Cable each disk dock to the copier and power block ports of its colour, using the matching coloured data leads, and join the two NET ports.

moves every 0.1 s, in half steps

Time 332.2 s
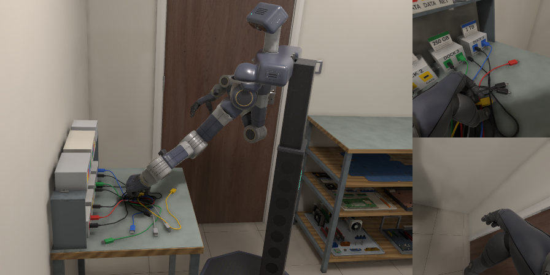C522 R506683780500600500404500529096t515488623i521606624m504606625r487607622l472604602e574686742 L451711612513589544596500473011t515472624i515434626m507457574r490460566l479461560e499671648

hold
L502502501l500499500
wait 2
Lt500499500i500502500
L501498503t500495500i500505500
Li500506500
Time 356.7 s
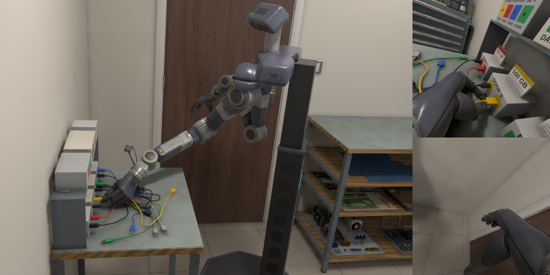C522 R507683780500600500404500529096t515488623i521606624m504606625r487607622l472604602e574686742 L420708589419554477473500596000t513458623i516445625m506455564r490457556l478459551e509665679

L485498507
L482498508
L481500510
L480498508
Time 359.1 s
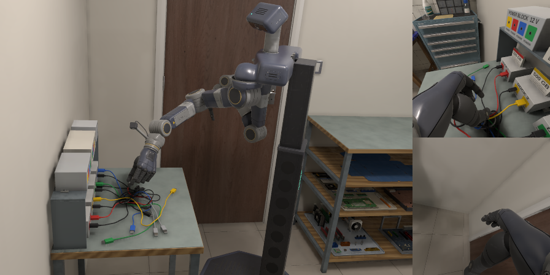C522 R507683780500600500404500529096t515488623i521606624m504606625r487607622l472604602e574686742 L443690594448584486474500597013t515473624i515433625m506456574r490460566l479461559e500637695

L517480500508500467500
L510488497503500480500
hold
hold
hold
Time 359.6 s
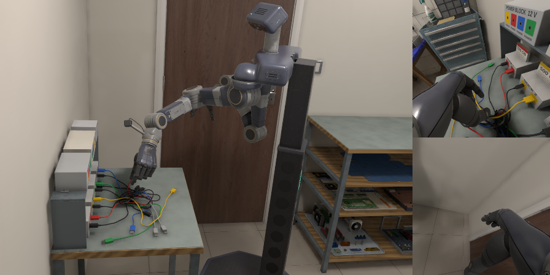C522 R507683780500600500404500529096t515488623i521606624m504606625r487607622l472604602e574686742 L446687594462592489474500597013t515473624i515433625m506456574r490460566l479461559e496633693

Lt500501500i500498500m500500501
L502500501t500510502i500489502m499499512
Lt500523502i501476502m498486535
Lt500533499i504468499m497458547
Lt500530497i507473497m499443538
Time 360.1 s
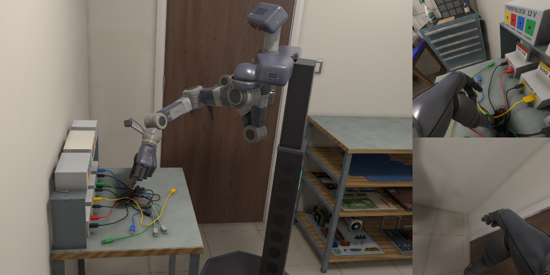C522 R506683780500600500404500529096t515488623i521606624m504606625r487607622l472604602e574686742 L446688594462592489474500597051t515493626i516410627m505444609r490460566l479461559e497633694

Li507484497m502455517
Lm503473502
hold
hold
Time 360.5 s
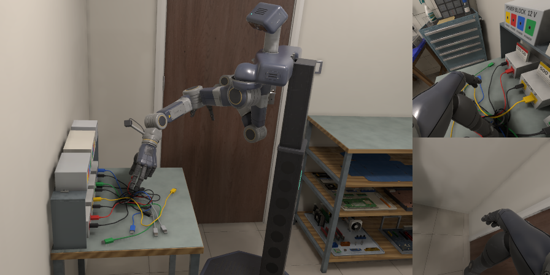C522 R506683780500600500404500529096t515488623i521606624m504606625r487607622l472604602e574686742 L446688594462592489474500597096t515512623i523395624m506397626r490460566l479461559e497633694

L506498500t500499501i500502501m500502500
L508498501502498501500t500491501i500510501m500511500
L508500501503490499500t500488501i500511501m500512500
L511502500501480496500t500486501i500512500m500512500
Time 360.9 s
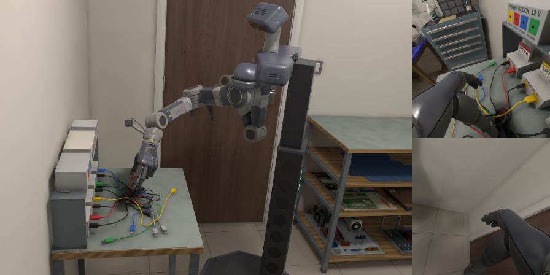C522 R506683780500600500404500529096t515488623i521606624m504606625r487607622l472604602e574686742 L447688594462592489472500596092t515508624i523401626m507401625r490460566l479461559e497633694

L510500497502472494500i501510500m500512500
L510500495502466494500i501511500m500512500e486502486
L511500493502464494500t500497498i500511500m500512500
L511502493504464495500t500491499i500511500m500512500
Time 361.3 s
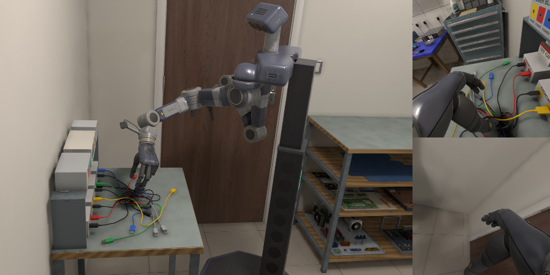C522 R506683780500600500404500529096t515488623i521606624m504606625r487607622l472604602e574686742 L449688593470594482448500586063t515496625i524417626m506418625r490460566l479461559e494634691

L512502492504464495500t500489500i500512500m500512500
L510502489504464495500t500488500i500512500m500512500
L510502489506466496500t500489500i500511500m500505500e467490467
L512504490506466496500t500490500i500506500m500505500e466486464
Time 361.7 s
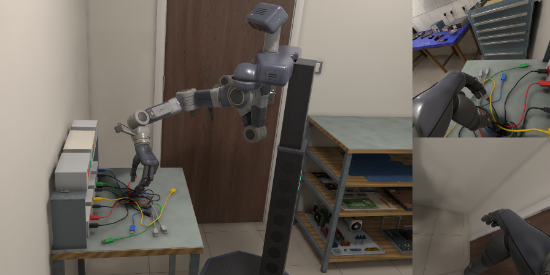C522 R506683780500600500404500529096t515488623i521606624m504606625r487607622l472604602e574687742 L452689591479595478427500568036t515482624i524431626m506431625r490460566l479461559e488634685

L513504488506464496500t500490500i500504500m500504500
L514504486505464498500t500499499i500503499
L514504484507464498500t501493498i499506498m500506498r500500498l500500498
L514504484507464498500t500499500i500501500m500501500r499500500l500500501
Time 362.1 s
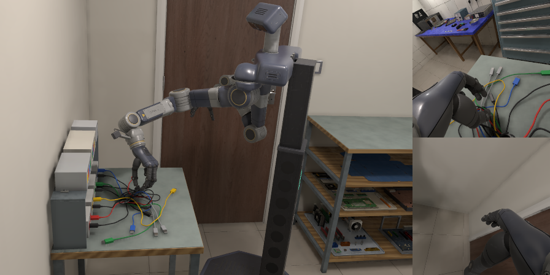C522 R506683780500600500404500529096t515488623i521606624m504606625r487607622l472604602e574686742 L455690588488597478411499545024t515475624i524437625m506436625r490460566l479461559e482632676

L515506482507466498500t501492499i499502500m500503499r500500499l500500499e471486451
L515508482507466498500t501487497i499505499m499505498r500500497l500500498e473486447
L514510486507464498500t500501500i500499500m500499500r500500501l500500501e474488444
L513512488507464498500t499504502i501496501m500496502
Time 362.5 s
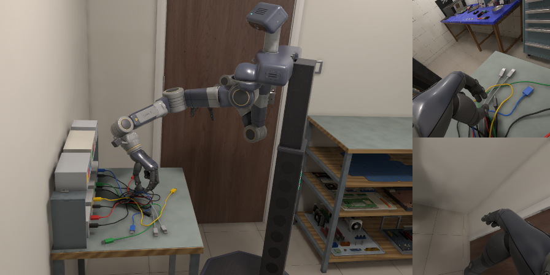C522 R506683780500600500404500529096t515488623i521606624m504606625r487607622l472604602e575686742 L457691585495598480402499522010t516465622i523440624m506440623r490460564l479461558e476629664

L513512488506464500500m500495502r500500502l500500502
L510512489506464500500
L508514490508466501500
L507514492508466501500
